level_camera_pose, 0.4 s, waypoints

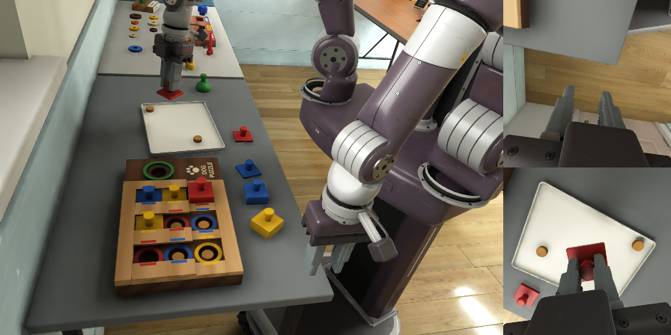R -167 464 954, -9 99 -11, -83 -1 56, 20. L 176 482 401, 0 100 0, 98 0 20, 33. Base. Camera 603, 7 60 80, 99 -12 0
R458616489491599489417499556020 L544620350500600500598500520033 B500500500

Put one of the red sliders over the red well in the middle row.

R471616452496599487405500530010
